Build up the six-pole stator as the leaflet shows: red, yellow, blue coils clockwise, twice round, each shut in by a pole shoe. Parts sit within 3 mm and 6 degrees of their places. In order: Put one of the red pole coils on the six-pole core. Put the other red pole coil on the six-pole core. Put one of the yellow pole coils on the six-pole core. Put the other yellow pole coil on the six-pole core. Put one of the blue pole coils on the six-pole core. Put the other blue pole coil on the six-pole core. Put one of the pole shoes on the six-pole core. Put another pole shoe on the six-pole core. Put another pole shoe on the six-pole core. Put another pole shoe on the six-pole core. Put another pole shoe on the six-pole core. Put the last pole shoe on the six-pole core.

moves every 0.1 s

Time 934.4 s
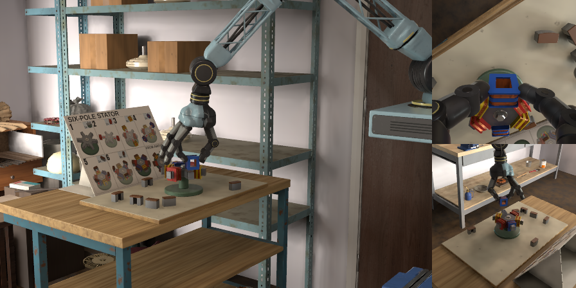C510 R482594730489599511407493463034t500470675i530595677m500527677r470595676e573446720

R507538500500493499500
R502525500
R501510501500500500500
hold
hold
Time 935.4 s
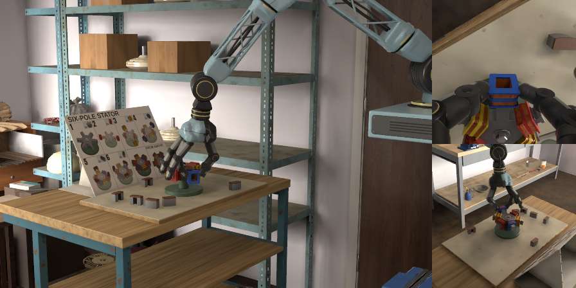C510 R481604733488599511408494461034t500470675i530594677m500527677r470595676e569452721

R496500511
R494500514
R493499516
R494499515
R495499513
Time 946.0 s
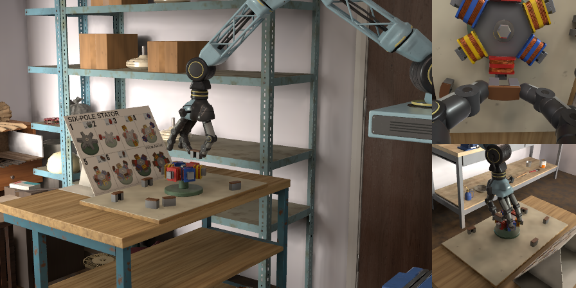C510 R483593769495600503420494560034t500470675i530595676m500527677r470595676e569451735

hold
R500499500
hold
hold
R500504500500500499500
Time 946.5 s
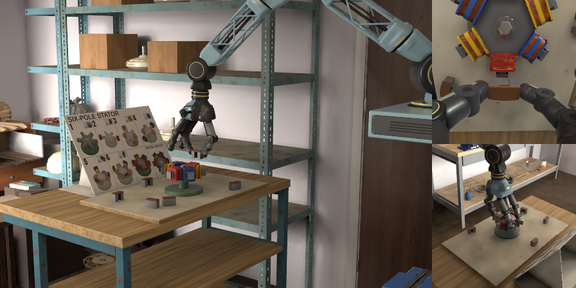C510 R483594769495600504420494560034t500470675i530595676m500527677r470595676e569451735

R500508499
R500510500500500499500
R500509500
R500509500
R500509500
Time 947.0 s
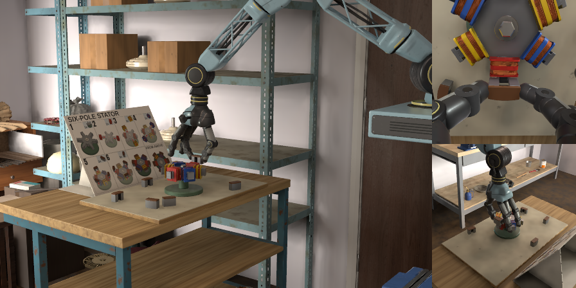C510 R483599769497600504420495560034t500470675i530595676m500527677r470595676e567454735

R501510500
R501511500
R500511500
R500510500
hold
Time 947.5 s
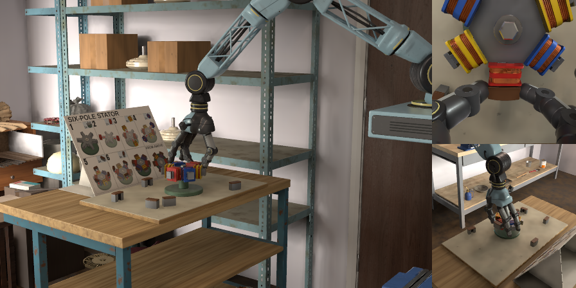C510 R483605769497600504420495560034t500470675i530595676m500527677r470595676e565458735

R501501500
hold
hold
Rt500515496m500478493
Rt500505499m500492498
Rt500499500m500499500
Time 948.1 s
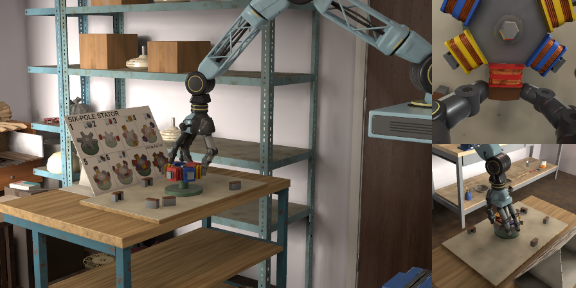C510 R483605769497600504420495560035t500470675i530595676m500528678r470595676e565458735

Rm500500499
Rt500499500m500500499
Rt500499500m500500499
R500498500t500498500i500502499m500501500r500502499
R499486499t500497500m500503501
R497474495
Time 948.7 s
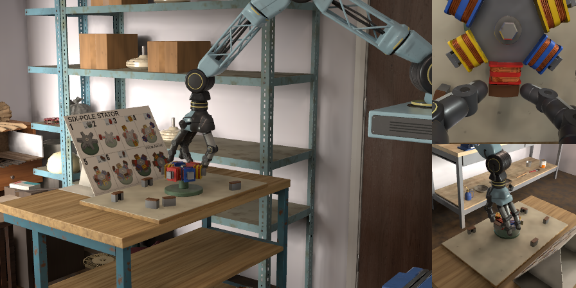C510 R483601769497600504420495560042t500467676i530596675m500532678r470596676e565456735

R490467480500498500500i500507497r500508496
R482468465500496500500t500498500i500514492m500501500r500516491e506491476
R476471455500496500500t500496500i500517490m500504500r500516490
R475476452500496500500i500515490r500516489
R474484451500495500500t500497500i500511492r500513490
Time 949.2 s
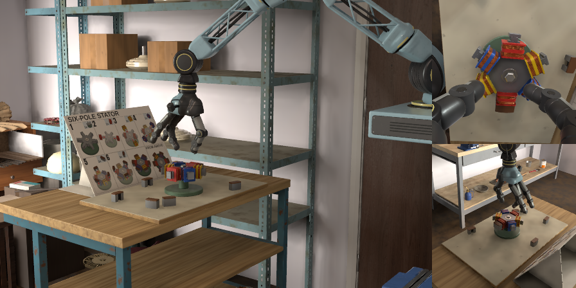C510 R472585748496600503416495555050t500463676i530615664m500536678r470616664e568452724

R473493450500495500500i500509494r500510493
R473503448500496500500i500506496r500506495
R473510449500496501500i500504497
R476522454500495501500
R478533459500496501500i500502498
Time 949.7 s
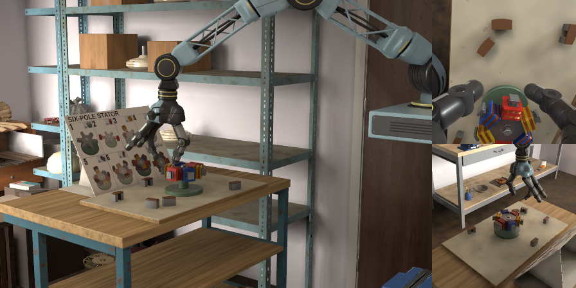C510 R458591721496600504412494547051t500462676i530624658m500536678r470624657e562463712

R480541463499496501500
R483543467499497501500
R487537474500498501500i500502498
R491527481500498501500i500503497
R495514491
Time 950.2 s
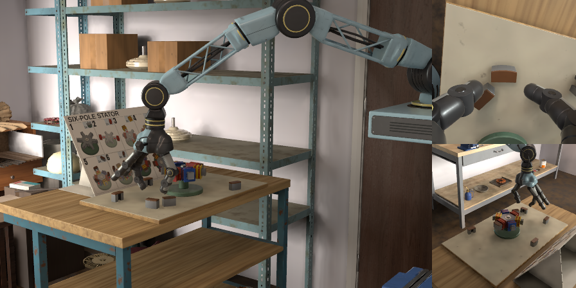C510 R451610706495600503410494543052t500462676i530622659m500536678r470624657e554483705

R499504498
hold
hold
R500510500
R500520501500499500500t500501500i500502498m500498500
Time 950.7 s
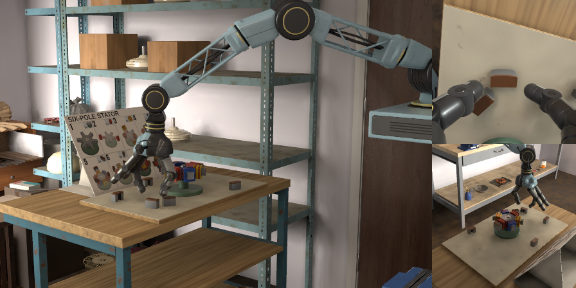C510 R451613706495600503410494543051t500462676i530622659m500536678r470624657e554484705

R500523501t500505500m500494500
R499517500t500508500m500491500
R501509500t500506500m500495500
Rt500504500m500494500
Rt500501501m500501500
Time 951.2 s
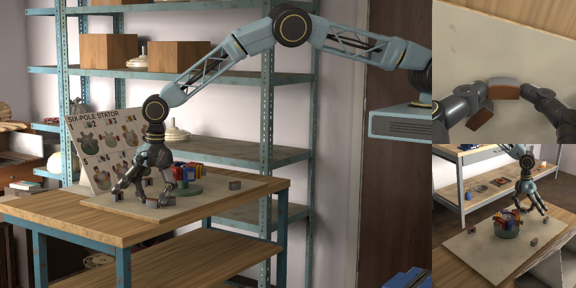C510 R450619706495600503410494542038t500468676i530621660m500529679r470624657e552489705

Rt500507498i500502498m500488496r500498502
Rt500515495i500498501m500476491r500493506
Rt500521493i500494504m500468487r500493506
R500497500i500493505r500492506
R500487501t500521493i500496503m500469488r500492506
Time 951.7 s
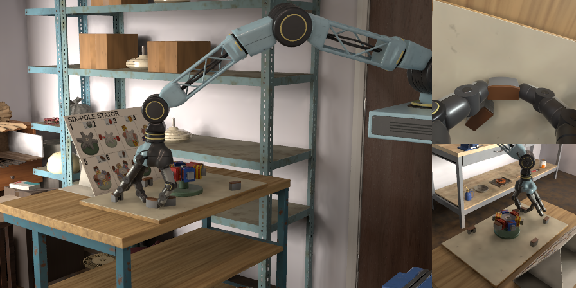C510 R450619706495600503410494542034t500470675i530609669m500527677r470616664e552489705

R502474503500498500500t500520493i500499501r500492506e507481499
R509462509500493500500i500501500m500470488r500492505e512466504
R516456515500488500500r500492505e515456511
R520454522500484500500t500519494m500471489r500492505e518453517
R523458525500481500500i500497502r500492505
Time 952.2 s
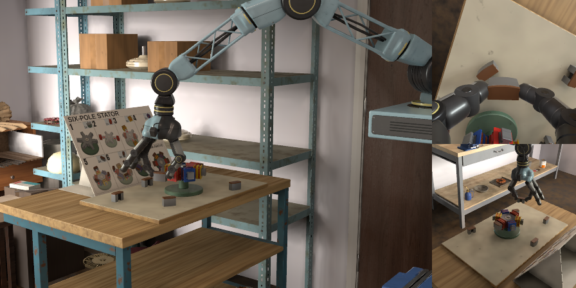C510 R457598713493600502403493523034t500470675i530609670m500527677r470603672e559470709

R529471530500477499500
R534484536500473499500
R537494540500470499500
R536497539500471499500
R530499531500476499500
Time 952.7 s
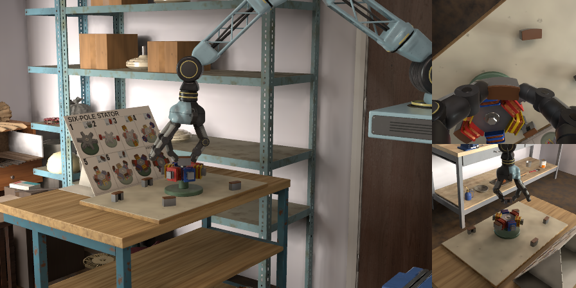C510 R475591733493600498404493472034t500470675i530605672m500527677r470599675e569451728

R521500522500483499500
R511500512500491499500
hold
R500499500500500499500
hold
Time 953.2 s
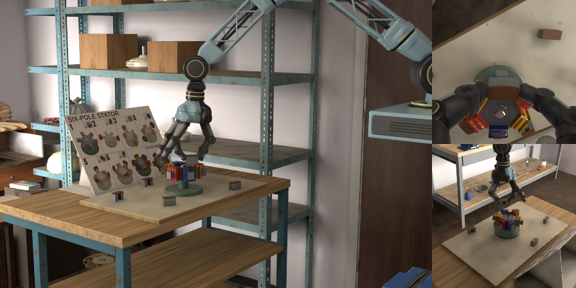C510 R479591737494600498409494460034t500470675i530605672m500527677r470599675e572448735

hold
R501500500
hold
hold
R501500500m500472490
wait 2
Rt500518494
Rm500472490
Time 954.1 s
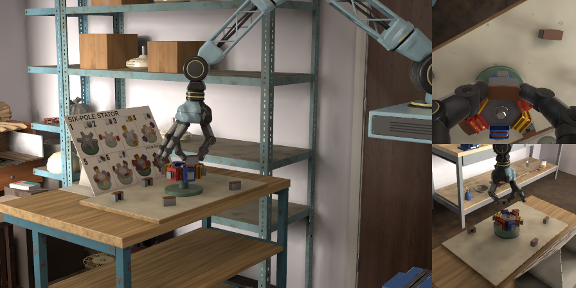C510 R479592737494600498408494460034t500470675i530605672m500527678r470599675e571448735

R500504501t500517494m500473490
R499512502500499501500
R498516502
R499513501
R500509500
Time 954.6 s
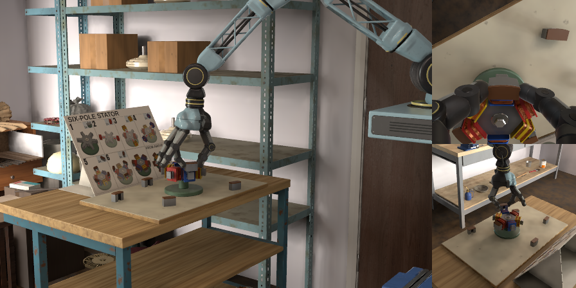C510 R479598737494600497409493459034t500470675i530605672m500527678r470599675e569451735

R501508500
R501510500
R500511500
R500511500
R501510500
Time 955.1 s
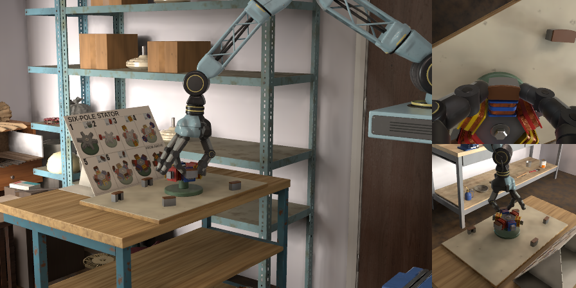C510 R479603737494600498409493459034t500470675i530605672m500527678r470599675e567454735

R501507501
R500503500
R500501500
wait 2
Rt500509498m500486496
Rt500499500m500499500
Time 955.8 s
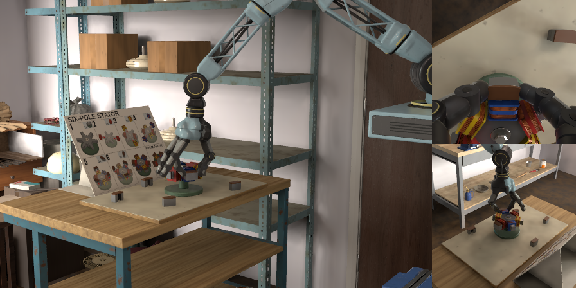C510 R479605737494600498409493459034t500470675i530605672m500527678r470599675e566456736

Rm500501500
hold
Rt500499500
Rm500500499
R500493500t500497500m500502500
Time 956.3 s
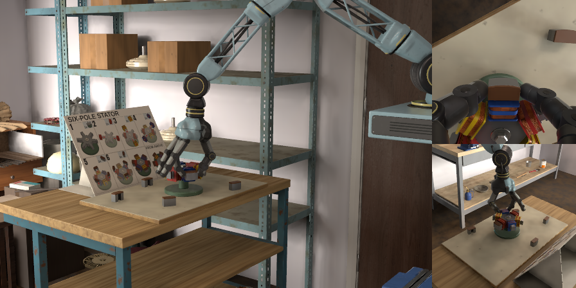C510 R479605737494600498409493459039t500468675i530605672m500529678r470599675e566456736

R499480500
R493467499501498501500m500502500
R481458496502494501500i500505497m500502500r500506497
R468462493503490502500t500497500i500510493m500504500r500514491e500498489
R456472491504487503500t500496500i500513490m500505500r500514491e491511488
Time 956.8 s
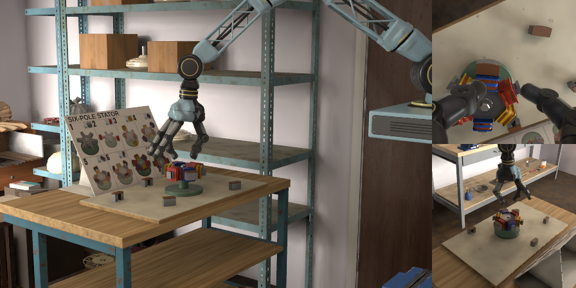C510 R473590736492600499412492454044t500465675i530608670m500532678r470602673e569451733

R449485489505485504500i500512491r500513491
R445495489505485505500i500510492r500513490
R445501489505484505500r500510492
R445504489505484506500i500503497
R448512490504484506500r500503497
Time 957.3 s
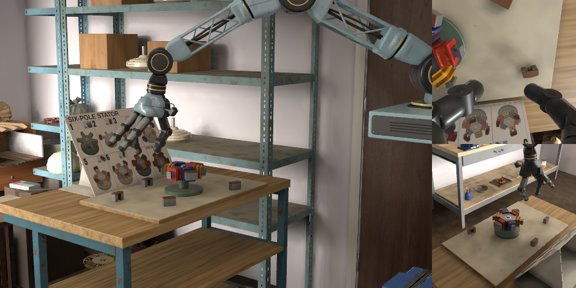C510 R442585730483599505431492428052t500462675i530623658m500536678r470624658e558468729

R453525491503486506500i500502498
R461539493502489506500i500504496r500501499
R472549494502492505500r500504497
R481547496501494504500
R487539497500496503500r500502498
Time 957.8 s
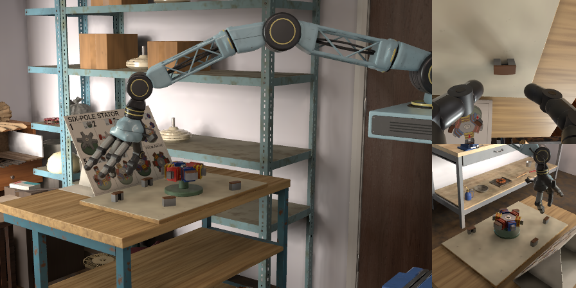C510 R423604726476597504447491416052t500462675i530622660m500537678r470624657e548497728

R493525499500498503500i500505496
R498511500500499502500
R500502500i500502498
hold
hold
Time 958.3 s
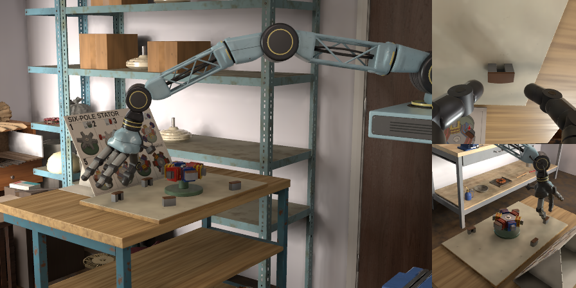C510 R421611726474597504449490415052t500462675i530625657m500537678r470625656e547503728

hold
hold
R500499501
hold
R500499500
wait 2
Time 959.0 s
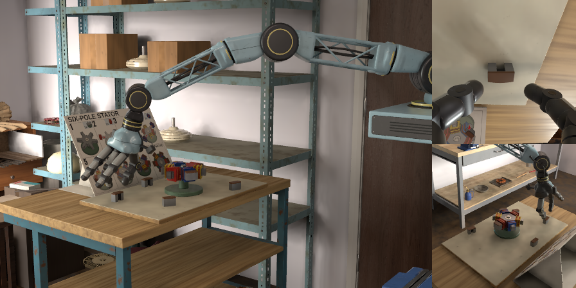C510 R421611726474596504449490415052t500462675i530625657m500537678r470625656e547503728

R500510502500499500500
R501520503t500501500m500499500
R501523502t500505500m500495500
R500516501t500508500m500492500
R500509500t500503500m500498500
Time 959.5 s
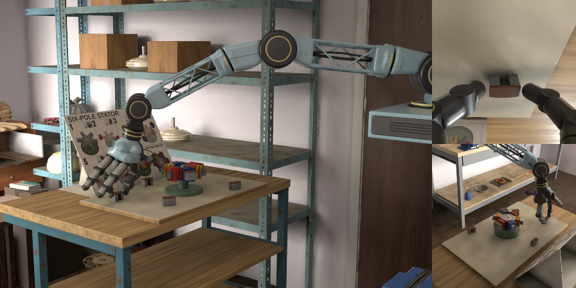C510 R421619726474597504449490414044t500465675i530625657m500532678r470625656e546509729

Rt500505499i500498502m500492498r500497503
Rt500512497i500493506m500480494r500493506
Rt500519494i500493506m500470489r500493506
Rt500520494i500492506m500472490r500492506
Rt500521493i500492506m500472489r500492506
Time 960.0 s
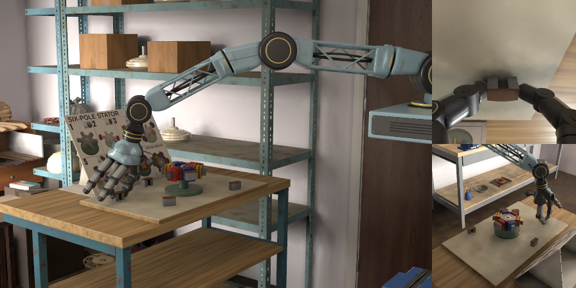C510 R421620726474596504449490414034t500469675i530617663m500526677r470618663e546509728

R501497501500499500500i500492506r500492506
R503486503i500492505m500471489r500492505
R507474507500497500500i500492505r500492505
R518472517500493500500i500492505r500492505
R529477526500490500500i500492504r500492505
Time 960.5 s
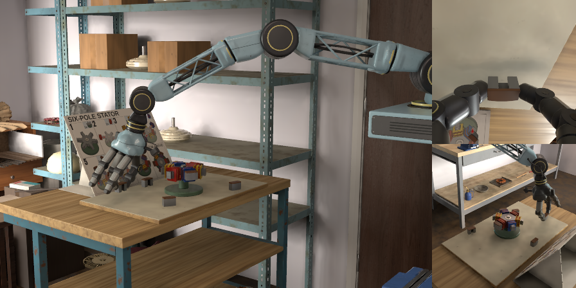C510 R424612730474596503455490411034t500469675i530605672m500526677r470605671e548497732

R535478532500488500500
R539476535500486499500
R541475537499484499500i500495502
R541475538499484499500
R537478535500486499500
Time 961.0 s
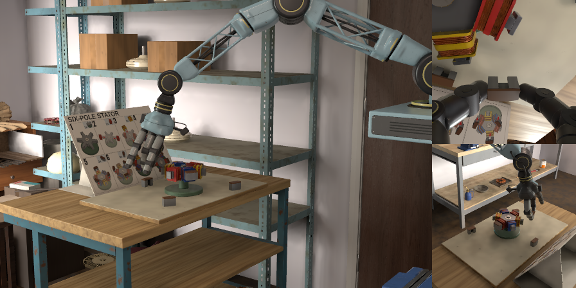C510 R445599749473596496480490403034t500470675i530596676m500526677r470599675e560470754

R530482527500489499500
R519489517499493499500
hold
R501499501
R500500499500500499500
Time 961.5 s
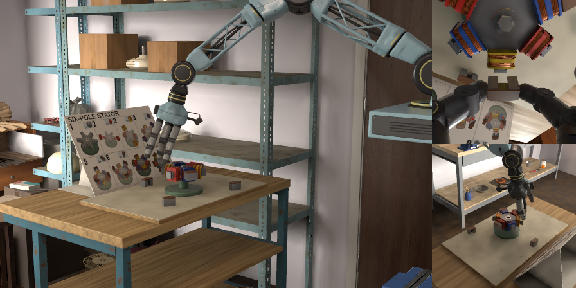C510 R454594757474596492491490401034t500470675i530595676m500526677r470599675e567463763

hold
R501502501
R501505501501500501500
R501508501501500502500
R501508501
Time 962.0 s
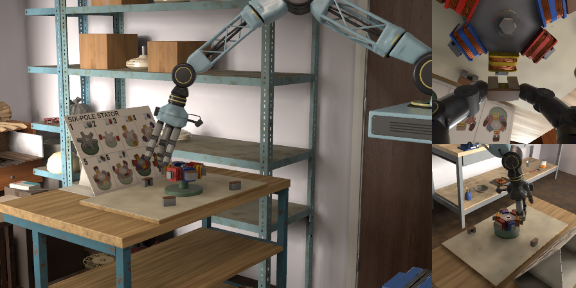C510 R454596757474596493491491401034t500470675i530595676m500526677r470599675e567464763

R501509501
R500509500
R500510500
R500511500
R500512501
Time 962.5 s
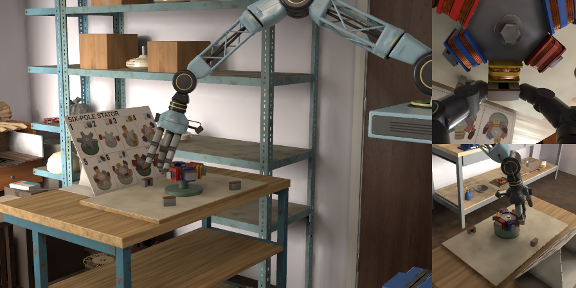C510 R454602757473596493491490401034t500470675i530595676m500527677r470599675e565467764

R500511501
R500507500
R500503500
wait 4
R500500501
hold
hold
Rt500511497m500483495
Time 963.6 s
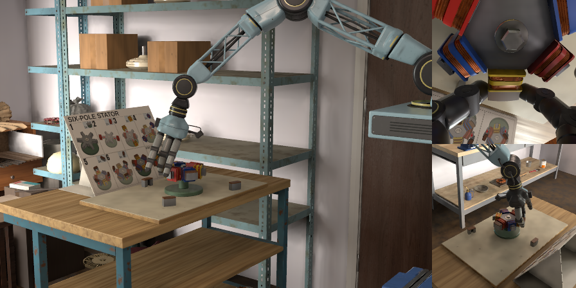C510 R454605757473596493491490401034t500470675i530595676m500527677r470599675e564469764

Rt500501500m500498500
Rt500499500m500501500
hold
Rt500499500
Rt500499500m500499500
R500495500t500497500m500501500
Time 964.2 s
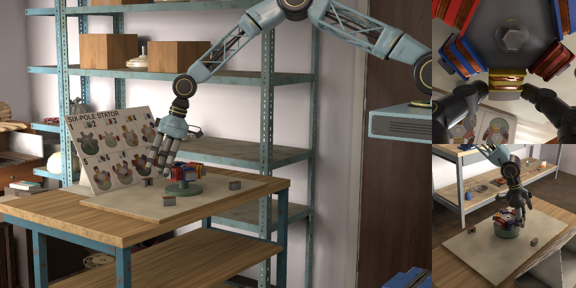C510 R454605757473596493491490401039t500468675i530595676m500530678r470599675e564469764

R500483501500501500500t500497500
R493478508500508498500m500502499
R480485523500521495500t500499500i500505497r500505497
R470500532500530493500t500498500i500516492m500503500r500514491
R470513532499530493500t500496500i500517491m500505501r500519487
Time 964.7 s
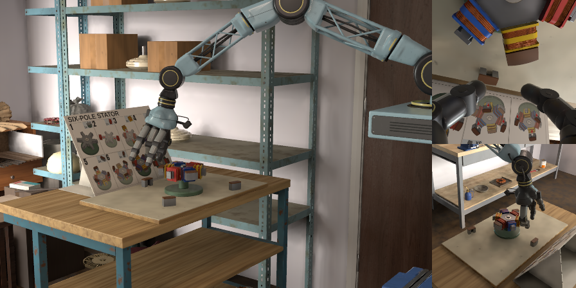C510 R445600768479598500459492409045t500465675i530606671m500533677r470608669e561472759

R475520528499526494500i500516490
R484525520500517496500i500514490r500511491
R491526510500509498500i500511491r500507494
R497516503i500507494r500505496
R499505501501501501500
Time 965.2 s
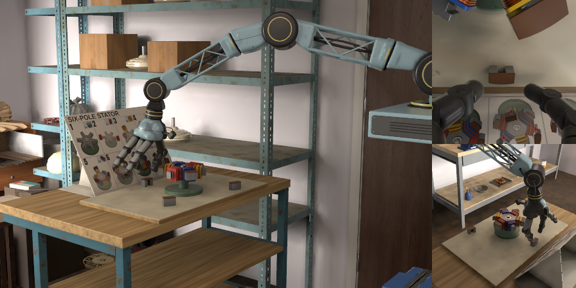C510 R439610775486599503439494421051t500462675i530623658m500536678r470624657e552494757

Ri500502498r500501499
hold
R501502501
R501510502500499500500
R501519502500498500500t500501500m500499500
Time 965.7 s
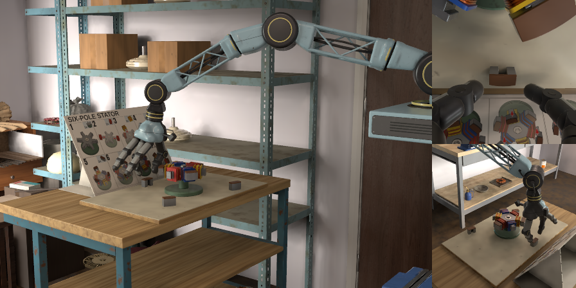C510 R439612775485599504439494421051t500462675i530624657m500536678r470624657e552494757

R501522501t500504500m500495500
R501518501t500508500m500492500
R500509500t500510500m500496500
R500503500t500504500m500496500
Rt500500501m500502500
Rt500505499i500498502m500488497r500498502
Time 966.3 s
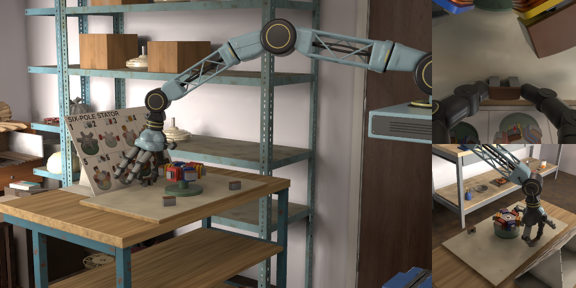C510 R439619776485599504440494420038t500469675i530624657m500530678r470624657e551499757

Rt500514496i500494505m500476492r500494505
Rt500520493i500493506m500468488r500493506
R501498500t500520493i500492506m500471489r500492506
R501489500t500522492i500492506m500470488r500492506
R502476500500501500500t500521493i500492506r500492506
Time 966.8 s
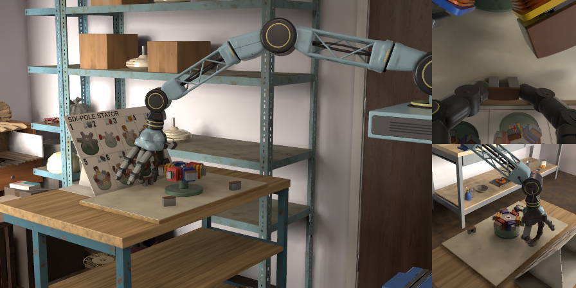C510 R439619776485599504440494420034t500470675i530616664m500527677r470616664e551498757

R508463499500504500500i500492505r500492505e507467493
R514456498500508500500i500492505r500492505
R520454496500512500500i500492505r500492505
R527459497500515499500i500492505r500492505
R536473495500520499500i500492504r500492504
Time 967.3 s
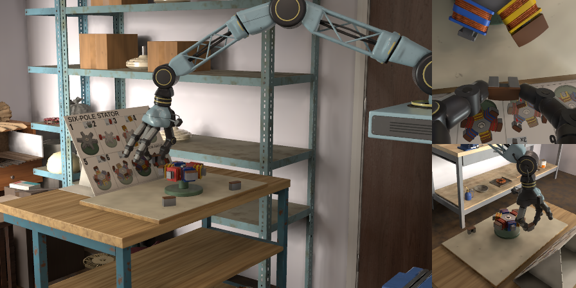C510 R448597774485599506427493432034t500470675i530602673m500527677r470602673e558474752

R543489493500524499500
R539497494500522499500i500496502m500470489r500496502
R528499496500516499500i500497501r500497501
R515500498500509499500
hold
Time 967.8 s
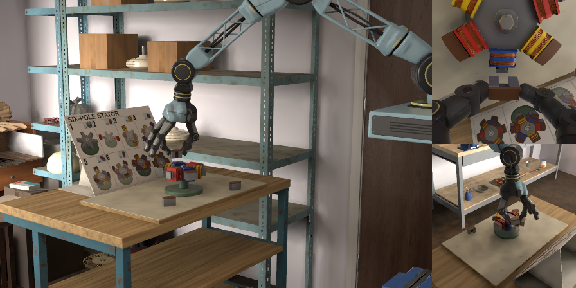C510 R464594772488599511409493460034t500470675i530595676m500527677r470595676e565459744

hold
Rt500519493m500471489
hold
hold
R501503499
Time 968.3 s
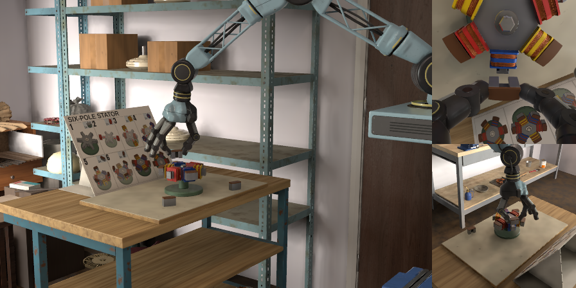C510 R465594772489599511409494460034t500471675i530595676m500527677r470594676e565459744

R502507498500500501500
R501510499
R501509500
R500509500
R500508500
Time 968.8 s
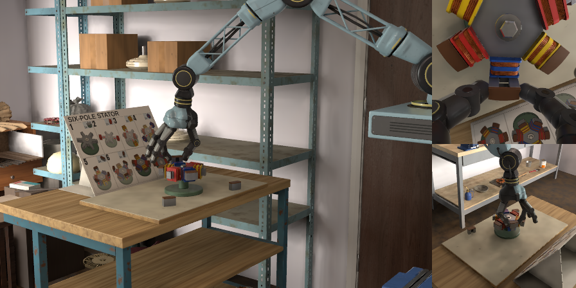C510 R465599771488599511409493460034t500471675i530595676m500527677r470594676e564461744

R500509500
R500511500
R500512500
R501510500
R501505501
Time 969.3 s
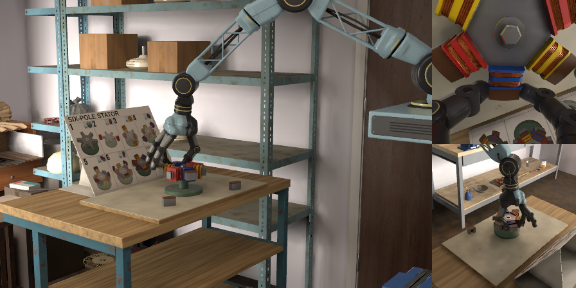C510 R465605771488599511409493460034t500471675i530595676m500527677r470594676e562465744

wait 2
Rt500514496m500477493
Rt500505499m500492498
R500501500t500499500m500499500
R500501500m500500499
Rt500499500m500500499
Rt500499500m500501500
R500498500t500498500m500501500
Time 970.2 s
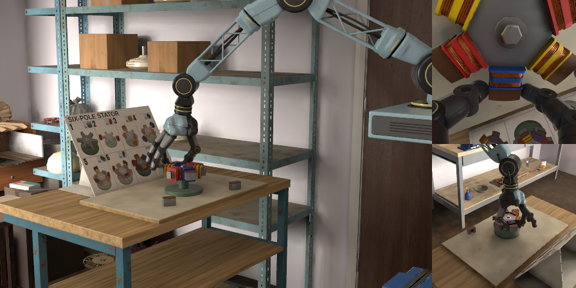C510 R465605771488599511409493460039t500468675i530595676m500530678r470594676e561465744

R500487500t500497500m500502500
R500475498
R500468488499500500500t500499500i500506497r500506497
R499471475498500499500t500498500i500517491m500502500r500517491
R497483459497500499500t500496500i500520489m500504500r500520489
